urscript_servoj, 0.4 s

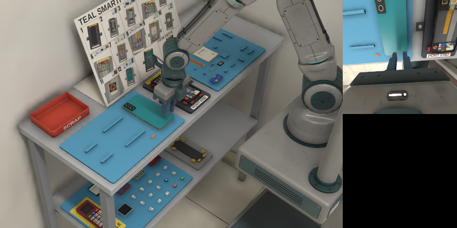R joints -30 23 9 122 -11 32 43, 410 253 54, 8 1 -100, 7 -100 0, 16. Torso joints 493. Base. Camera -347 1124 1134, 47 -55 -69, -74 -67 4
servoj([-0.5150, 0.4011, 0.1546, 2.1230, -0.1919, 0.5632, 0.7428])
rq_move(217)
set_torso([0.493])
set_base([0.000, 0.000, 0.0000])

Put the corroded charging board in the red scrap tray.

servoj([-0.2845, 0.3590, 0.1688, 2.2063, -0.1297, 0.5659, 0.4789])
rq_move(224)
set_base([0.000, 0.000, 0.0001])
